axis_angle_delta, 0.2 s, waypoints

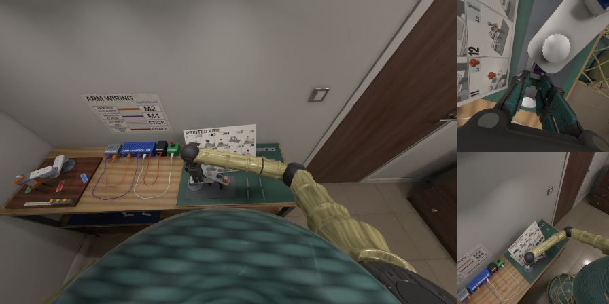R 526 202 107, 1 -1 -100, -99 -12 -1, 23. Head 4 52. Camera 125 5 884, 61 4 -79, 7 -100 0

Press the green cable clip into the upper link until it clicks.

position: 0.0 0.0 -0.4; gripper: 0.0
head: 0.1 0.0
